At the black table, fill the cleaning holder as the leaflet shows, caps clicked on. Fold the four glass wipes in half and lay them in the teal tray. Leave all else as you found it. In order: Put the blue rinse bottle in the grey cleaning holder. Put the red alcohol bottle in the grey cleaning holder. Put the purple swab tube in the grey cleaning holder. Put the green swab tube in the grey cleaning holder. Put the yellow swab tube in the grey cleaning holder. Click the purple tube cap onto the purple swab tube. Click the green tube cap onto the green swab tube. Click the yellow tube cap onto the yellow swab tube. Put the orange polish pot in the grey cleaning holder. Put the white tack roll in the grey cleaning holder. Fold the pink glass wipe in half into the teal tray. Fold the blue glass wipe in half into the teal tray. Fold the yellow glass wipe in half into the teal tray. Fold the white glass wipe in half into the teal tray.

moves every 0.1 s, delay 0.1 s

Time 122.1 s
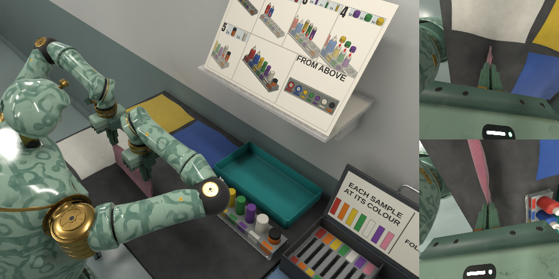C541 R455706440501600501576499565002e504666390 L421705480500600500576500565002e365643527

hold
hold
hold
hold
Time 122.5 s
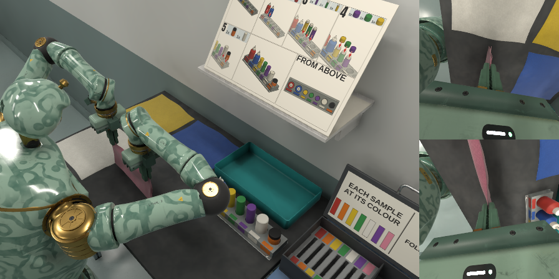C541 R455706440501600501576499564002e504666390 L421705480500600500576500565002e365643527

hold
hold
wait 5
R503498502500500499500 L502499502501500499500
R506497506501500498500 L506498506
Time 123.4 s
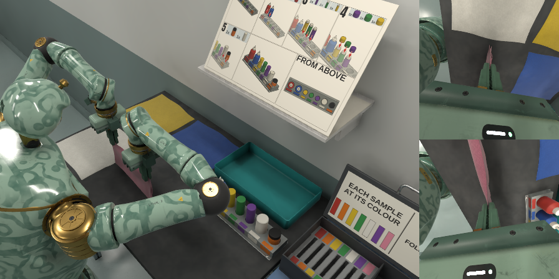C541 R455706440501600501576499565002e504665390 L421705480500600500576500565002e365643527

R511496511503499497500 L511496511503499497500
R517494516504499495500 L516494516504499495500
R522492521505500494500 L521492520505499494500
R524491524506499493500 L524491522506499493500
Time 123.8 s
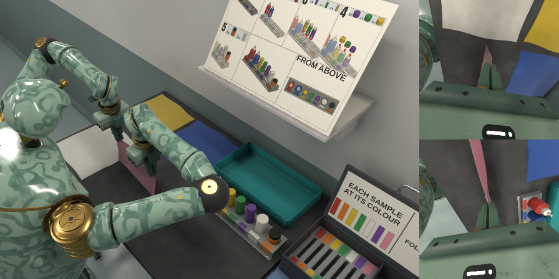C541 R461703446506600505576492565002e503662390 L427703486505600504575493565002e365643527

R526491524506499493500 L525491524507500492500
R526490524506499493500 L525491524507500492500
R526491525507499492500 L525492524507499492500
R526492525507500492500 L526492524507499492500
